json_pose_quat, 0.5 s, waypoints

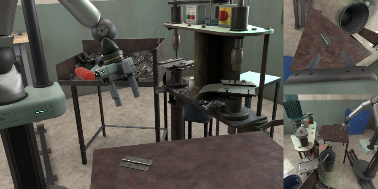R 406 377 892, 28 18 -94, -38 92 6, 71. Base. Camera 1161 105 1190, -87 37 -34, 41 91 -5
{"arm": {"position": [0.406, 0.377, 0.892], "rotation": [0.156, -0.186, 0.968, 0.062], "gripper": 0.071}, "base": [0.000, 0.000, 0.000]}

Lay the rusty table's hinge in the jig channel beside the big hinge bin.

{"arm": {"position": [0.423, 0.332, 0.743], "rotation": [0.303, -0.352, 0.877, 0.121], "gripper": 0.047}}
